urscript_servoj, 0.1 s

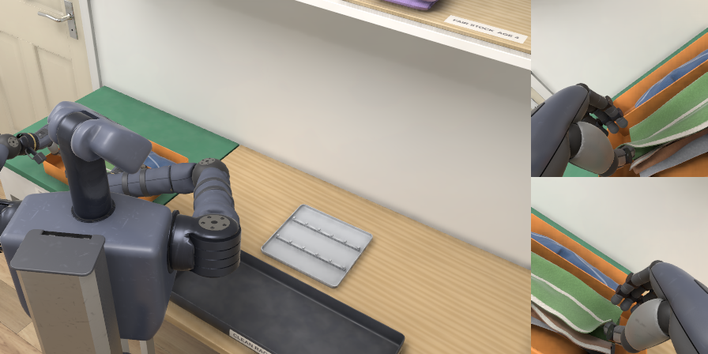R joints 76 -6 -104 85 14 -103 118, 570 99 72, 51 -6 -86, 80 -34 50, 23, tips 15 28 125, 21 66 125, 4 66 125, -12 66 121, -27 68 109. L joints 42 51 -41 74 102 -28 -44, 695 326 72, 46 -27 -85, -74 42 -53, 23, tips 15 -28 124, 21 -66 125, 4 -66 125, -12 -66 121, -28 -68 110. Torso joints 620. Camera -751 -356 1183, 78 3 -62, 8 -100 5
servoj([1.3324, -0.1091, -1.8103, 1.4868, 0.2490, -1.7995, 2.0583]) # right
rq_move(194) # right
set_thumb([0.015, 0.028, 0.125]) # right
set_index([0.021, 0.066, 0.125]) # right
set_middle([0.004, 0.066, 0.125]) # right
set_ring([-0.012, 0.066, 0.121]) # right
set_little([-0.027, 0.068, 0.109]) # right
servoj([0.7410, 0.8953, -0.7143, 1.2962, 1.7818, -0.4948, -0.7713]) # left
rq_move(193) # left
set_thumb([0.015, -0.028, 0.124]) # left
set_index([0.021, -0.066, 0.125]) # left
set_middle([0.004, -0.066, 0.125]) # left
set_ring([-0.012, -0.066, 0.121]) # left
set_little([-0.028, -0.068, 0.110]) # left
set_torso([0.620])

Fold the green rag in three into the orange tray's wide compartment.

servoj([1.2981, -0.0985, -1.7389, 1.5256, 0.1937, -1.8489, 1.9940]) # right
rq_move(193) # right
set_thumb([0.015, 0.027, 0.125]) # right
set_middle([0.004, 0.065, 0.125]) # right
set_ring([-0.013, 0.066, 0.121]) # right
servoj([0.7449, 0.9337, -0.7173, 1.3391, 1.7734, -0.4986, -0.7295]) # left
rq_move(194) # left
set_index([0.021, -0.067, 0.125]) # left
set_middle([0.004, -0.067, 0.125]) # left
set_little([-0.027, -0.068, 0.110]) # left
